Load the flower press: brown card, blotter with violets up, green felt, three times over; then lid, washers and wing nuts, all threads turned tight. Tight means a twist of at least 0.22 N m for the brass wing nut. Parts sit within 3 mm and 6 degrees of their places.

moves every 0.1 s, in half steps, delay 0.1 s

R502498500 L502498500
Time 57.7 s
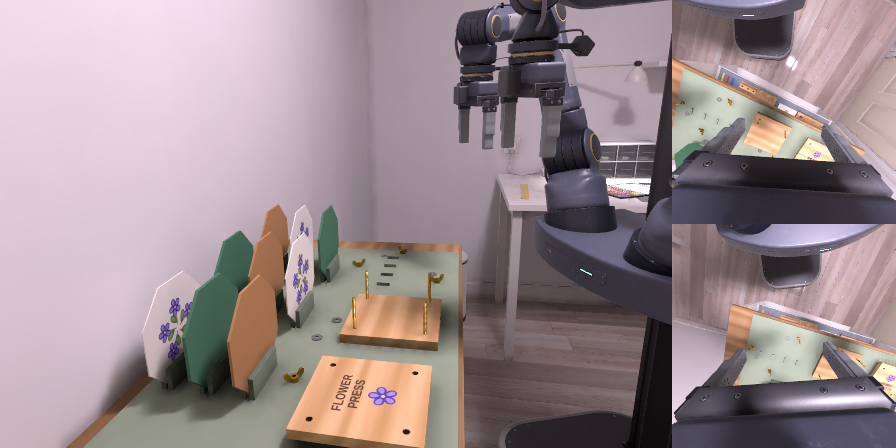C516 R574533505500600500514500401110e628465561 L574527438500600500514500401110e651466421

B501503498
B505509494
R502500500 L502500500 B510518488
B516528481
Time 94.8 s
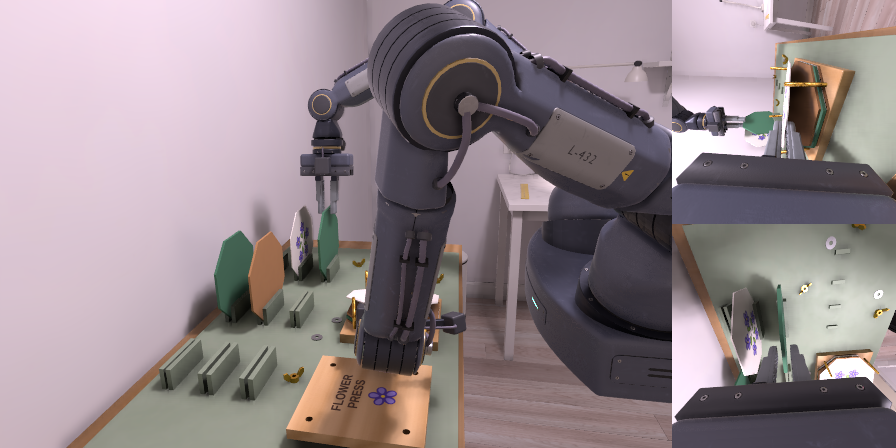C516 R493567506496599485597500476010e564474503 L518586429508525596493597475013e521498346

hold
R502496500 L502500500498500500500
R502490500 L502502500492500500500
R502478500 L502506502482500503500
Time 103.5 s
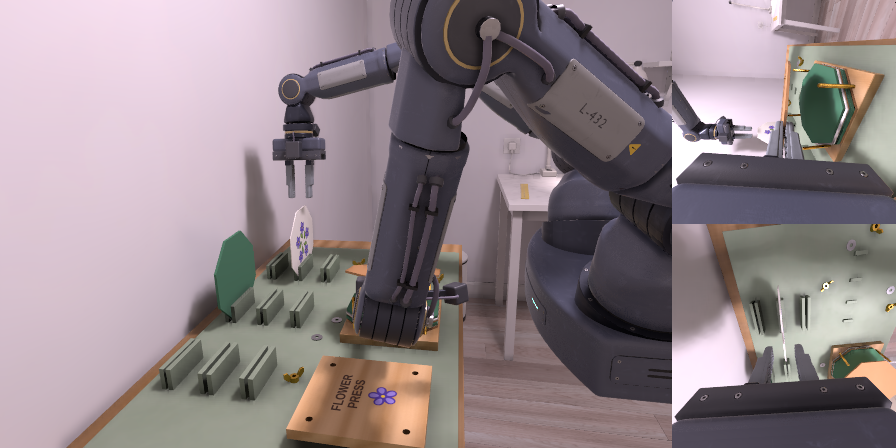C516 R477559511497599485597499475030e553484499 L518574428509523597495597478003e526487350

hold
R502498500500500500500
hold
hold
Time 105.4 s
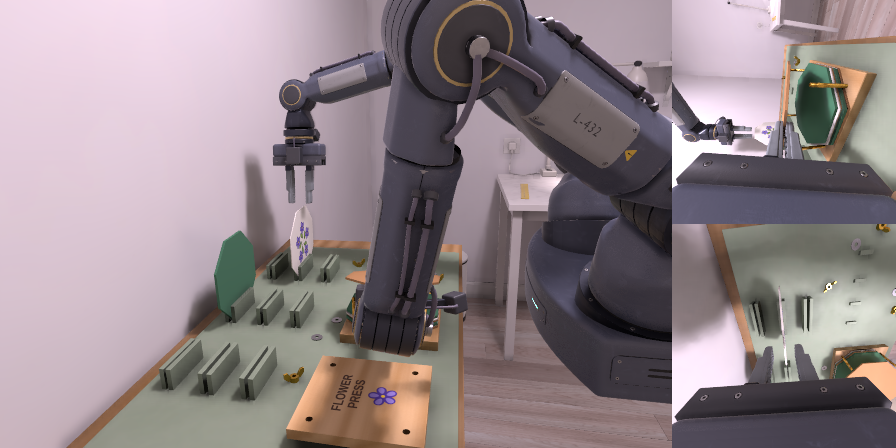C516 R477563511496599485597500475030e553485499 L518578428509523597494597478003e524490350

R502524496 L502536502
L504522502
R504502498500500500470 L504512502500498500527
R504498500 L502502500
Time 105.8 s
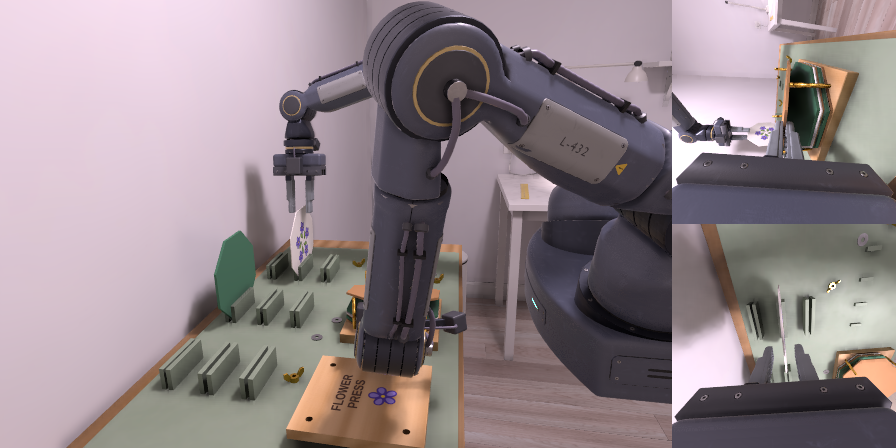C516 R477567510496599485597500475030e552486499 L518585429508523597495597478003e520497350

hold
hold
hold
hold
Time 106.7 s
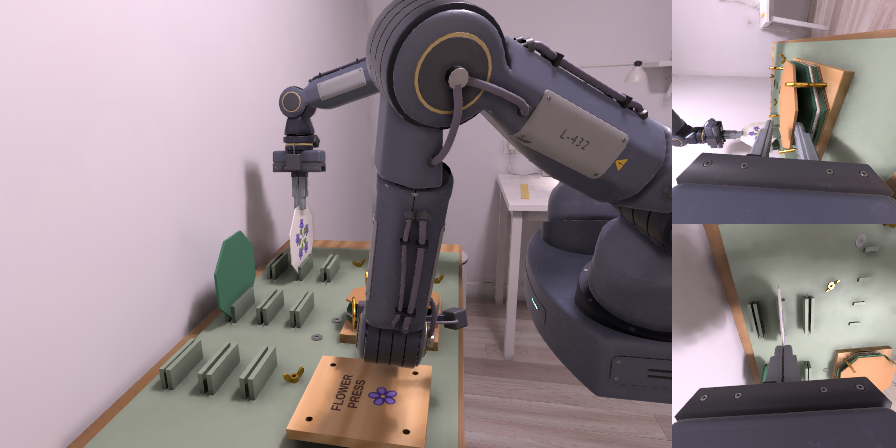C516 R477564510496599485597500475001e553485499 L518586429508531595493595470030e521494351

R518444493492508494500 L502512502457500512500
R529448488483516491500 L502510496459500510500
R545458479475526483500 L499506486470502508500
R558468469467534480500 L497498480484502505500
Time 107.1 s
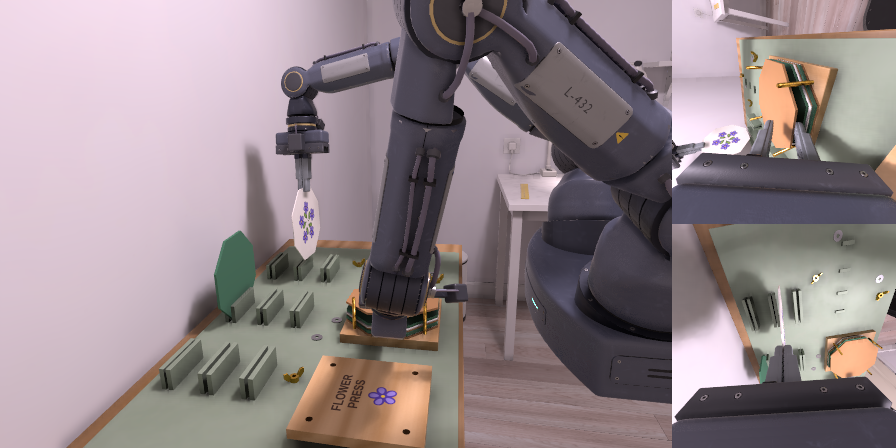C516 R481554509499598478595494468001e555482500 L518588429504557582486582444030e527482358

R570478458463538478500 L495484476490508509500
R576484454461540476500 L493468480493516514500
R577492450461540476500e541468520 L483448491491528523500
R577500446461540476500e543470518 L472432502488536529500
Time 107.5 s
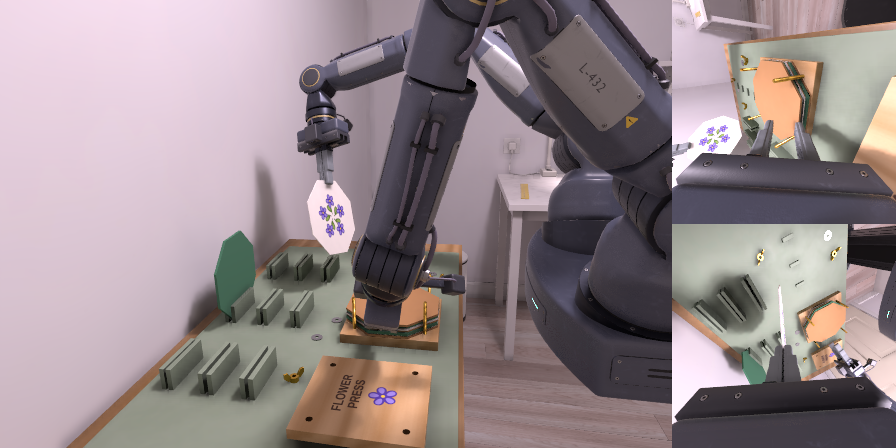C516 R495550500505588452580468449001e563476505 L516584424506563577475576440030e532475360

R577508442461538476500e543474518 L455426517484540535500
R575514440461538476500 L441428527484542537500
R571522438459540476500 L424430540484546539500
R567528438459540476500 L415438549484546537500
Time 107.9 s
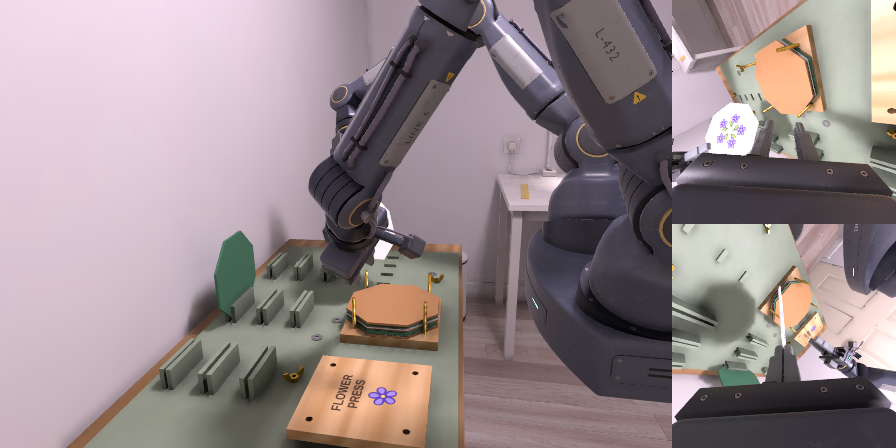C516 R512553486500567426552437443001e574469509 L503567430511575566436556447030e543464369

R561534439461540476500 L407448557484544537500e488508569
R555540439461540476500 L399452564484544539500
R545546443463540476500 L399462566484544539500
R539552444461540476500 L393468566484544539500
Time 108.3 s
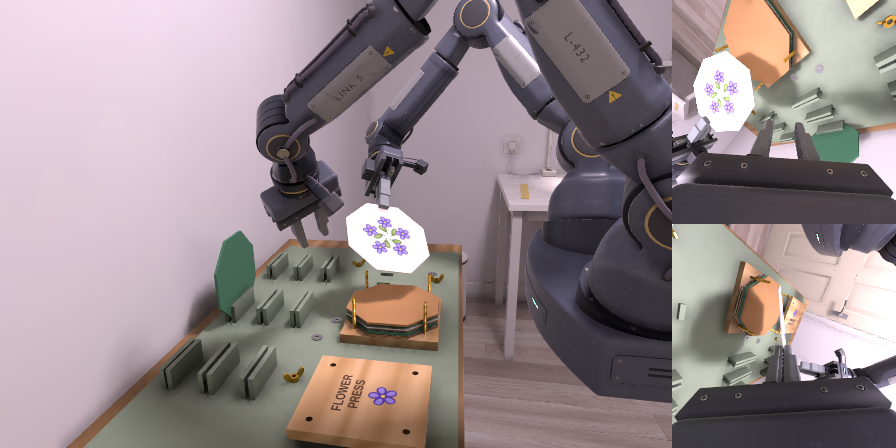C516 R522560475487548413528418451001e577470513 L486559441509583555413533464030e540465379

R527554448461538478500 L395480564484544539500
R518554455463536478500 L397488562484544539500
R508548466471530482500e466562532 L405500553484544539500
R503538476479524487500e471554522 L414508545484542537500
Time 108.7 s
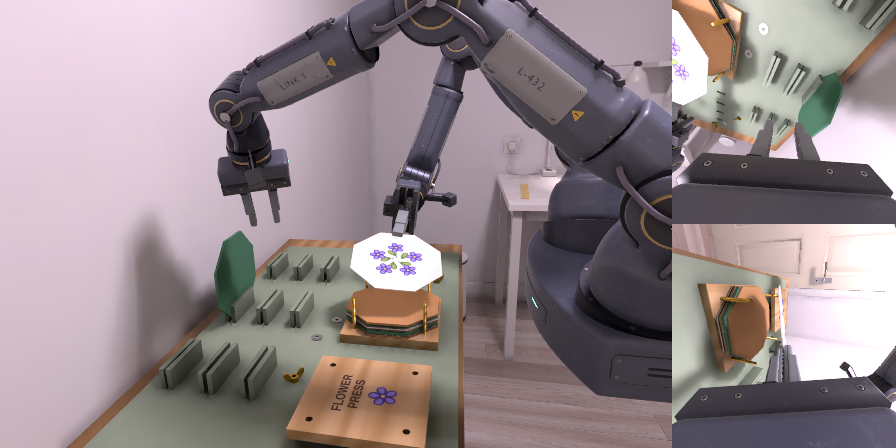C516 R527571465469527409502404471001e573480522 L464555454501591542400505493030e532477394

R499522484488514493500 L432516532486538535500
R500510492494506496500 L449520521490532531500
L466516510493524522500
L482510503497514512500
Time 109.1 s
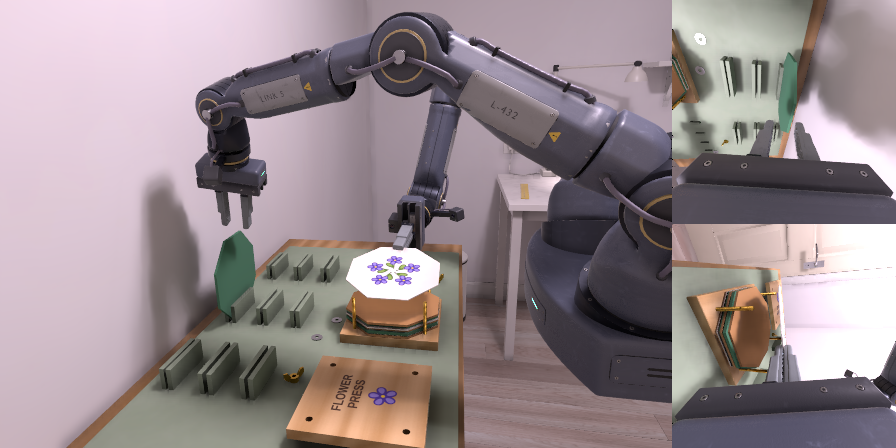C516 R526576462462521410495402480001e569488525 L450559461490594534404482521030e525492405

R502498498500500500500 L494504498498506506500
hold
hold
hold
hold
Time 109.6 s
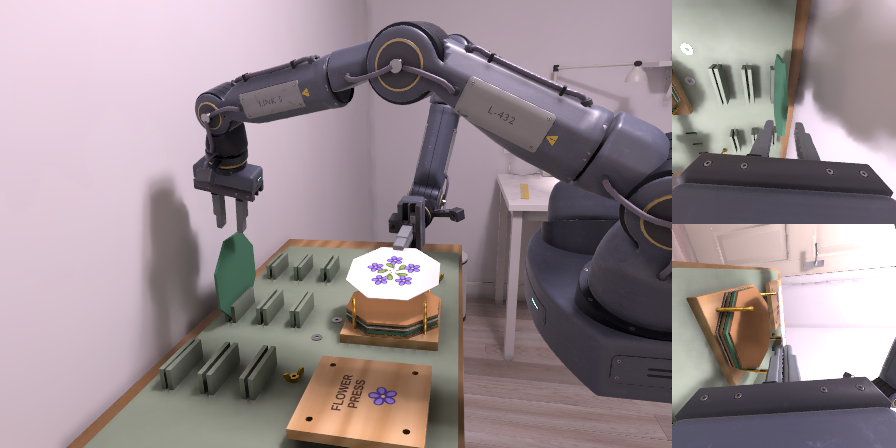C516 R526576462462521410495402480001e569488525 L449560461488594533405479524030e525493405

hold
R500498498
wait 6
R502506496 L502504500
R502514496 L502512504
R500528494 L500524508
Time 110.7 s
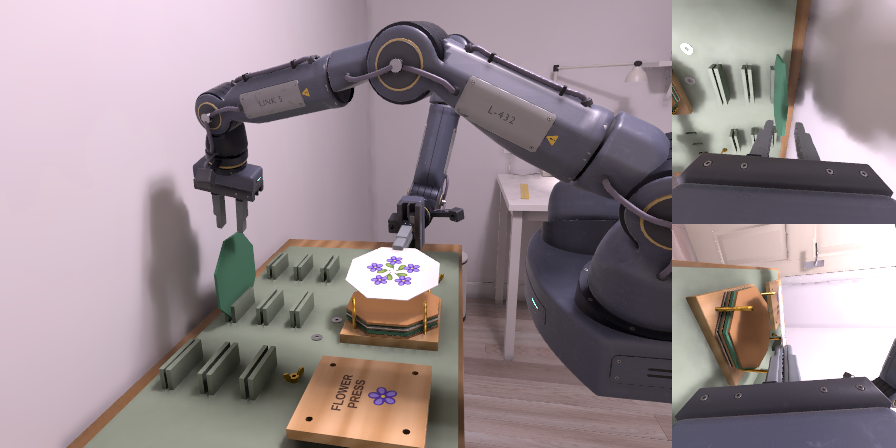C516 R526576462462521410495402480001e568490526 L449561461488594533405479524030e525493406

R500538494 L499530510
R502538494 L498528508
R502532496 L498522506
R502518498
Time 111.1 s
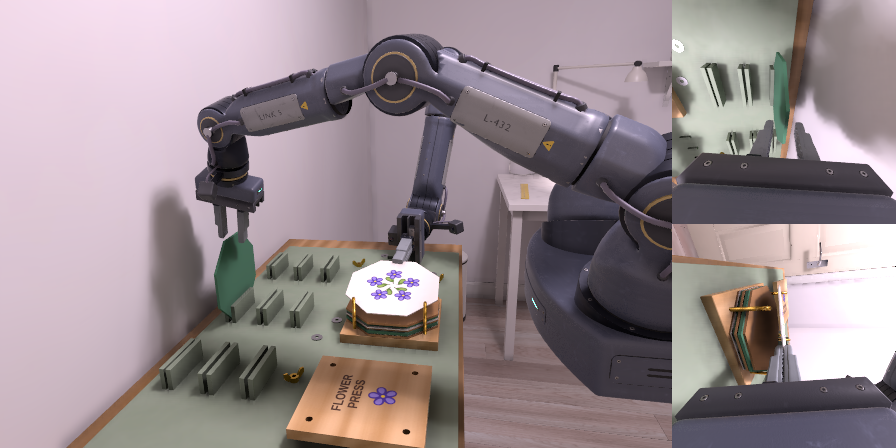C516 R526583461462521410495402480001e565495527 L448566463488594533405479524030e524496407

R502508498500500500529 L502504498500500500470
R502500498
hold
hold
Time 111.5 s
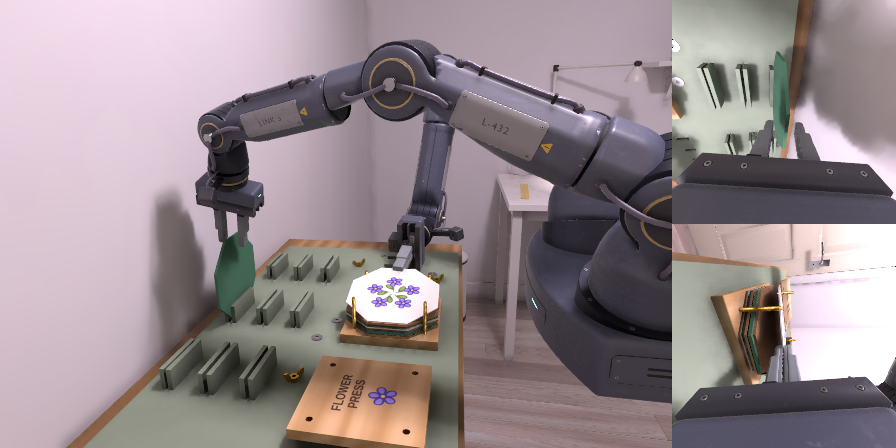C516 R526586461462520410495402480001e564498527 L448568464488594533405479524022e523498407

hold
hold
hold
hold
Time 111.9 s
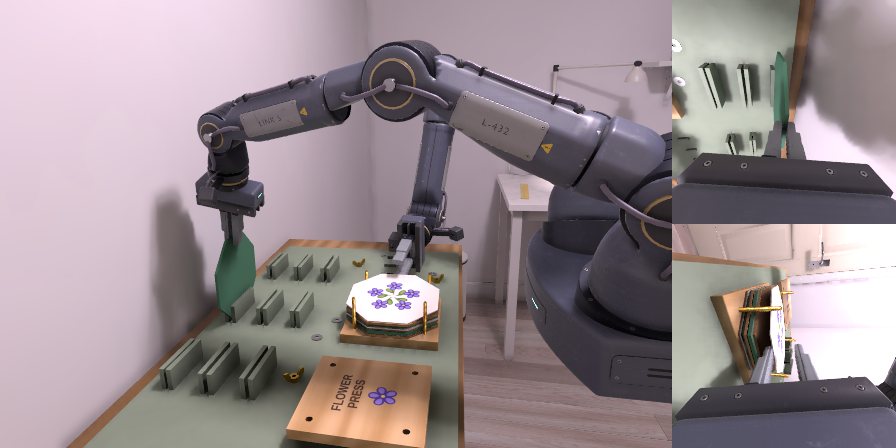C516 R526586461462521410495402480030e564498527 L448568463489594533405480524006e523498407

R502498498502500500500 L500496498
R502500498508500498500 L500488500
R502502496518500497500 L500478500
R500504494532500494500 L500458498502500502500
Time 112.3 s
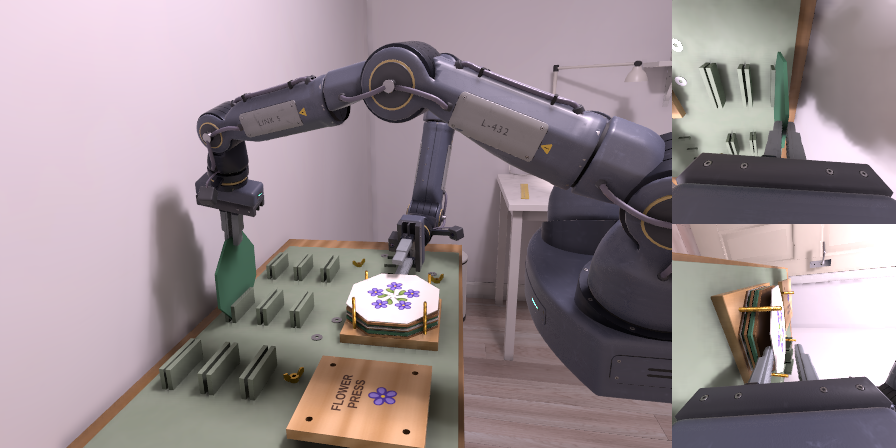C516 R526586461462523410494403478030e564497527 L449567463489594533405481524006e523498407

R500506494541500490500 L504446496504498500500
R500506494545500487500 L512442495508492496500
R502506498541500490500 L526448495511486487500
R504504508532500492500 L545456485517478475500
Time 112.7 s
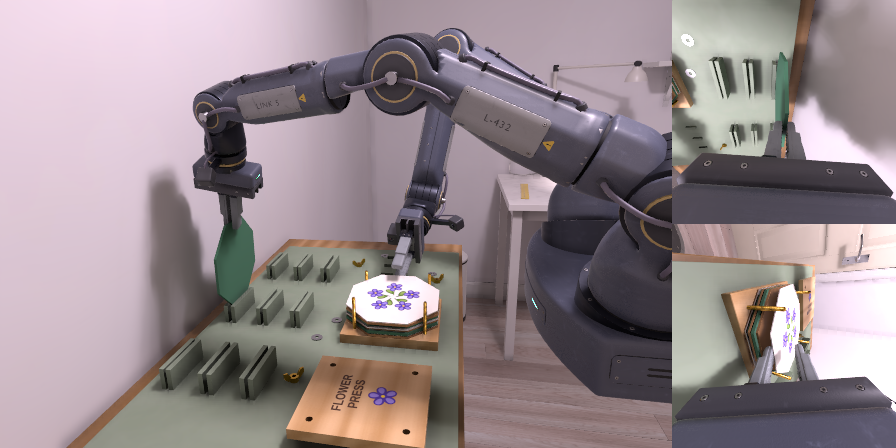C516 R526587460465551421487414450030e567481516 L450557463491593535403483520005e525493405

R507502518520500495500 L567466474522472465500e518440455
R510494528 L578476464526468461500
R510484536 L588482455526466459500
R513474545 L591490449526466457500
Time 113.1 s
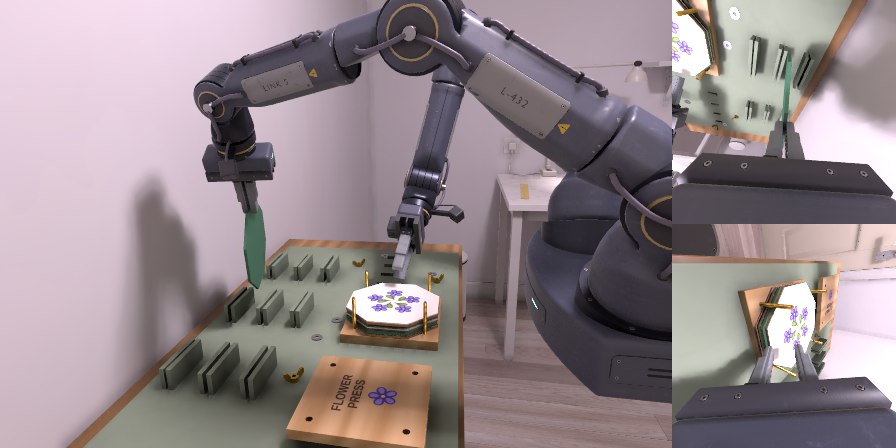C516 R527587464467561428485421440030e569477514 L461551459503588547400503501004e528482397

R515466557 L595494443526464455500
R518462573e536472500 L597502439526464455500
R521462587 L597510437526466457500
R523466593 L595518439526466457500
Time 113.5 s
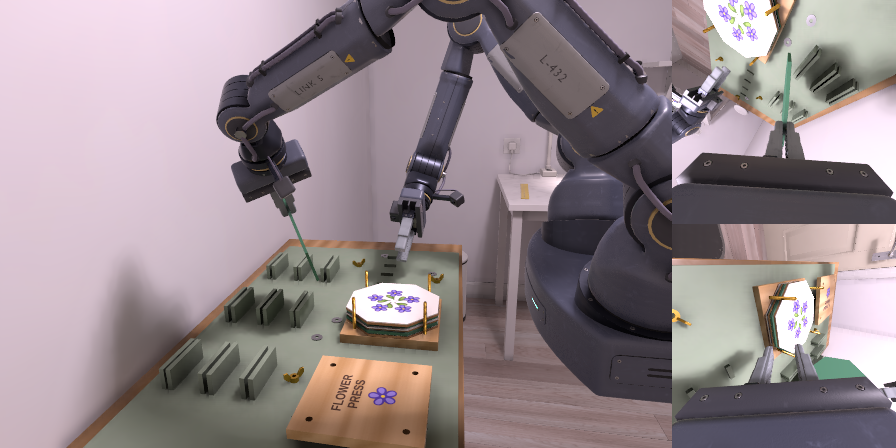C516 R530581476466561428485421440030e576472514 L480550447514575565409535479004e535470379

R525472593 L593524439526466457500e522486431
R520482575 L589528443526466457500e515494439
R513490551 L583532447526466457500e503506444
R505494526 L576538454526466457500e491518448
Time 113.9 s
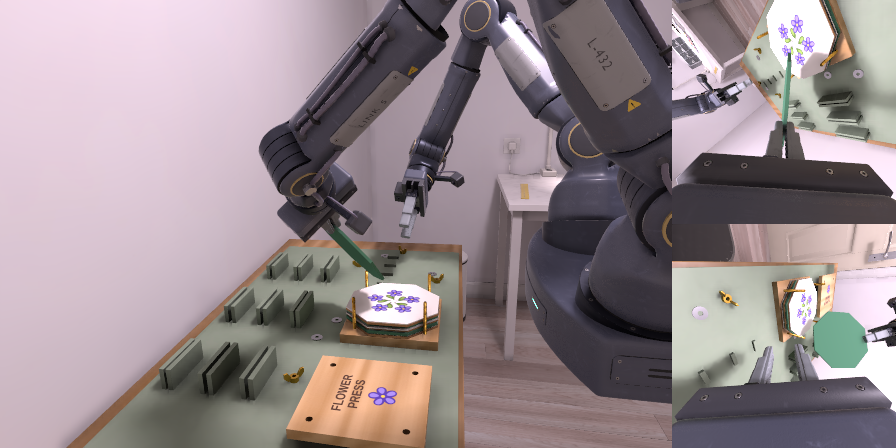C516 R534575494467561428485421440030e582469517 L499555435516557581431565468004e540467363

R503498510 L568546460526466459500
R502498500 L558550471526466459500
L549550483526466459500
L536552494524468461500
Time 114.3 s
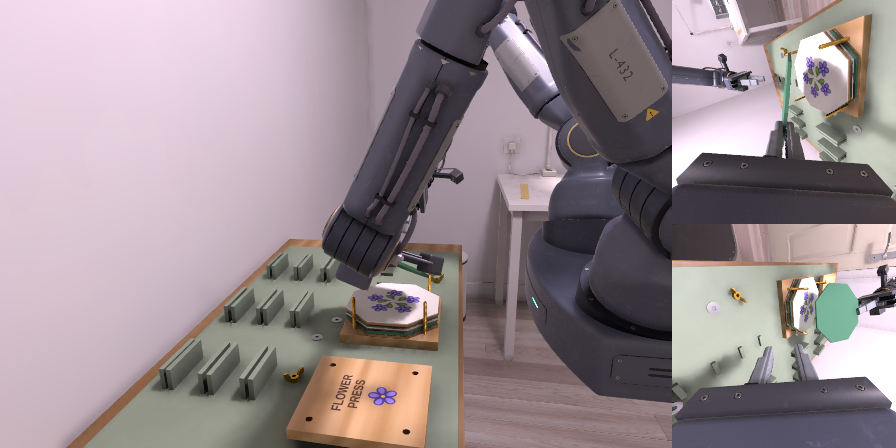C516 R535575498467561428485421440030e583469518 L514565427506534594467589470004e534476351

L522548503520472467500
L514536507517480473500
L508524508511488483500
L502510504504494494500
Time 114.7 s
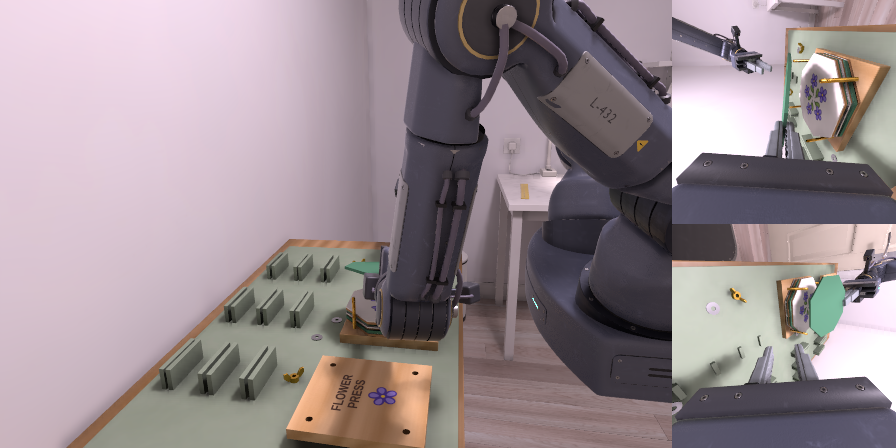C516 R535575498467561428485421440030e583469518 L518574427495521598493597479004e526488347

L502502502502498498500
L502498500
hold
hold
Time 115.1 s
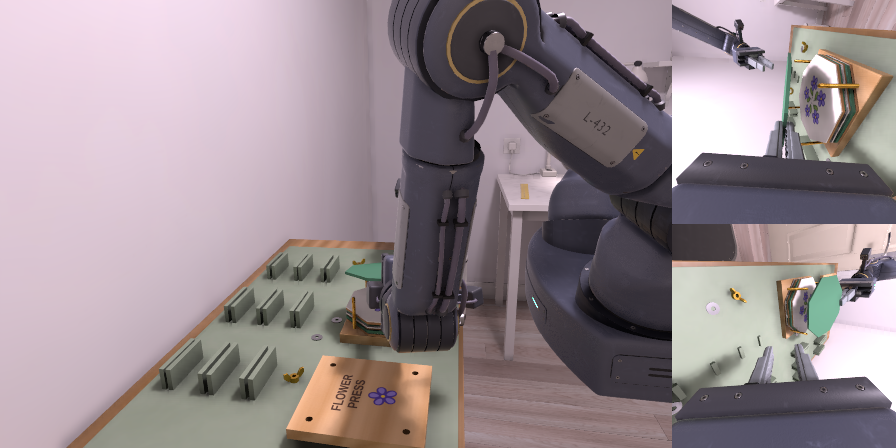C516 R535575498467561428485421440030e583469518 L518575428494519598495598480004e525489347

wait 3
L502506500
L502516502
L502530502
L502538504
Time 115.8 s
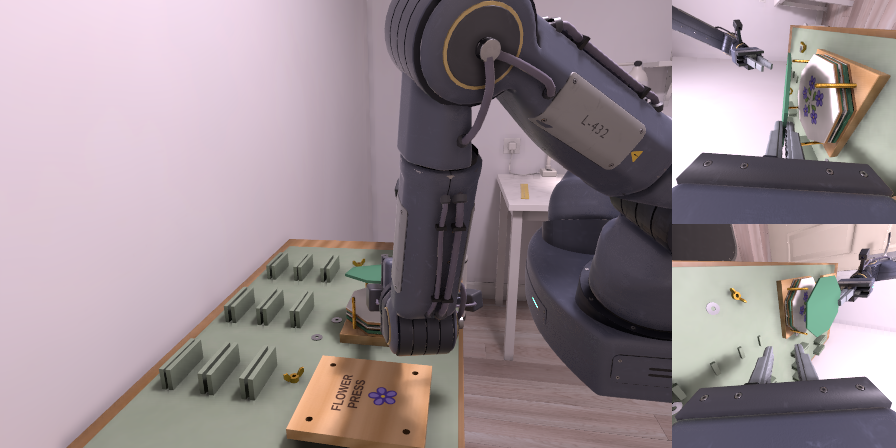C516 R535575498467561428485421440030e583469518 L518577428494520598495598480004e524491347

L502536502
L502528502
L502516500
L502504500500500500526
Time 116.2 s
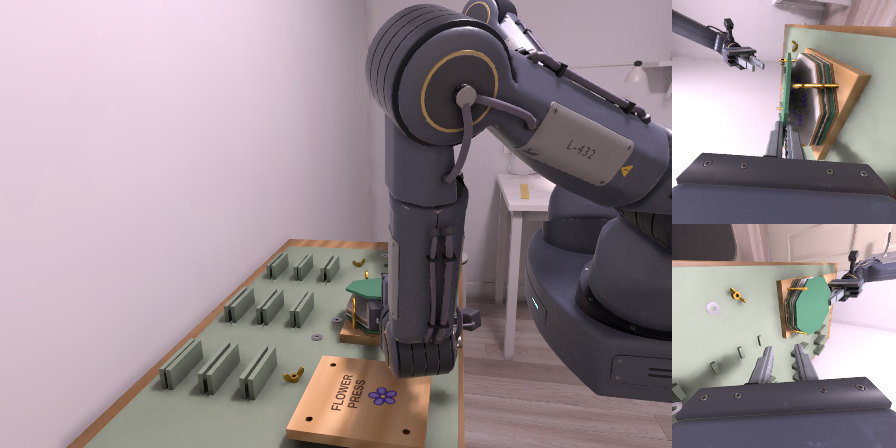C516 R535575498467561428485421440030e583469518 L518584429494519598495598480004e520498347

hold
hold
hold
hold
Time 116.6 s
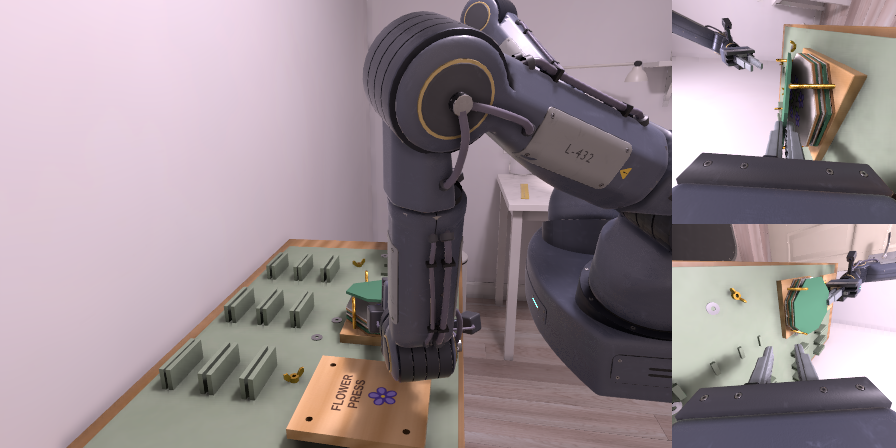C516 R535575498467561428485421440030e583469518 L518585429494519598495598480009e520499347

hold
L500500500498500500500
R504496502504496502500 L500500500492500502500
R504494504508488504500 L502502500482500505500
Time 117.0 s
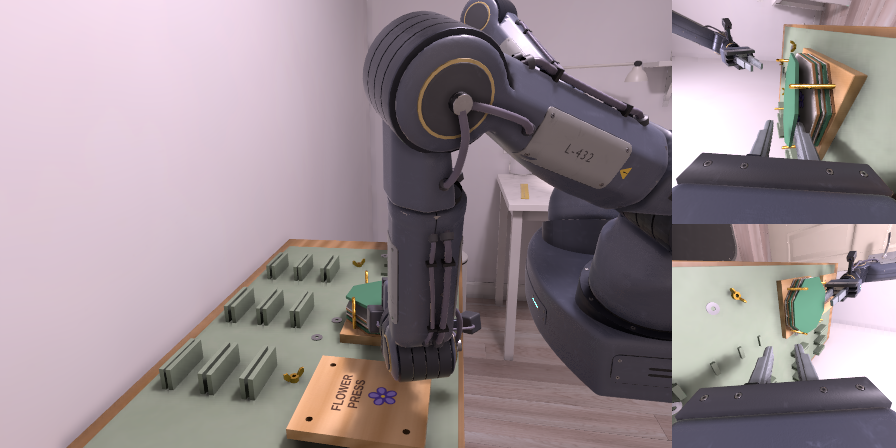C516 R535575498467561428485421440030e583469518 L518585429494520598495598480030e520499348

R506492502514476507500 L504504500470500508500
R506490498521466509500 L504508502459500510500
R503490488527458511500 L502508500455500511500e533426546
R501492478529454512540 L500506496459500510500
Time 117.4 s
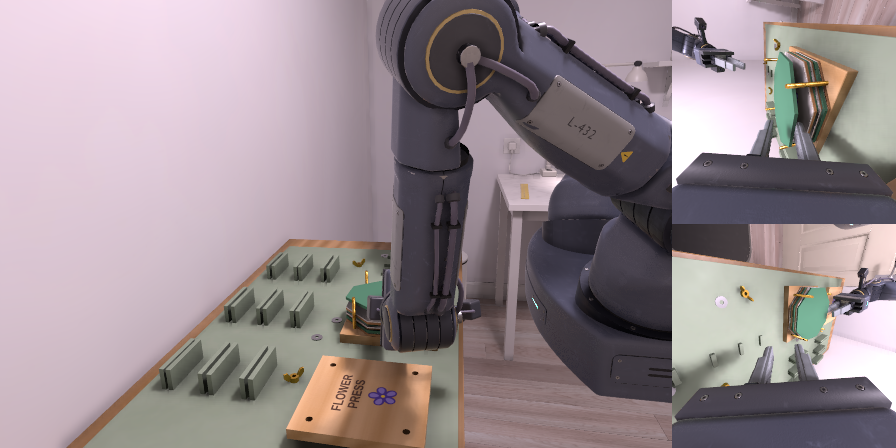C516 R535574498475567430498427432030e583467515 L518586429493538592490592461030e524489352

R496496466531450512540 L497504488468500508500
R494498456533450512540 L497502478480502505500
R491502448533450512540 L497496474488506505500
R491506442531450514540 L499490476492512506500
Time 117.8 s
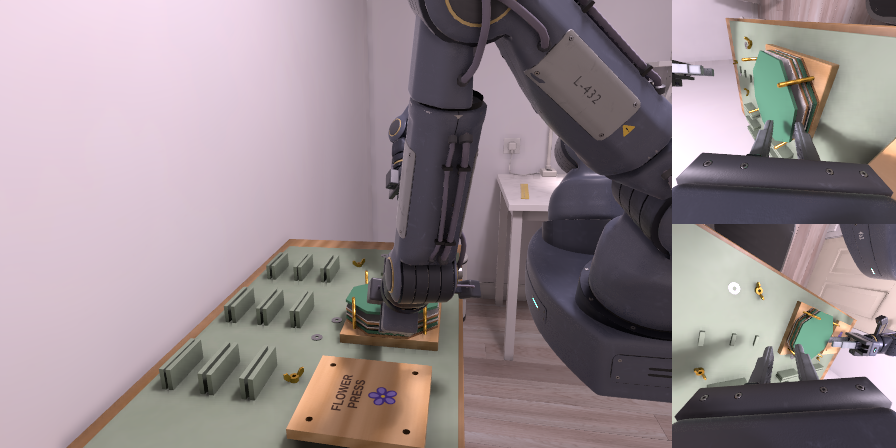C516 R535573492492580440530445422032e583463508 L517587427490558581485579441030e530478358

R489510439531448514537 L501482482489524511500
R487512439533450512500e477490439 L503478484483536515500
R487516441533450512500e472492433 L503474488477544519500
R489518445531450512500e474494433 L504474492475548521500
